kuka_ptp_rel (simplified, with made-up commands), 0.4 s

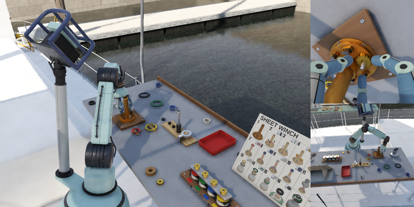R joints -38 27 77 -14 79 35, 415 286 63, -10 -22 -97, 98 12 -12, 39, tips 0 -28 147, 24 14 146, -24 14 147. Torso joints 140. Base. Camera -633 -838 941, 67 56 -49, 61 -79 -5

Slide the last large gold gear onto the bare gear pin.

PTP_REL {A1 -0.95, A2 3.70, A3 -12.63, A4 -0.94, A5 9.20, A6 -2.44}
GRIP(59.6)
SET_thumb({thumb_x 0.0, thumb_y -10.5, thumb_z 0.1})
SET_index({index_x 8.9, index_y 4.8, index_z 0.1})
SET_middle({middle_x -9.0, middle_y 4.5, middle_z -0.1})
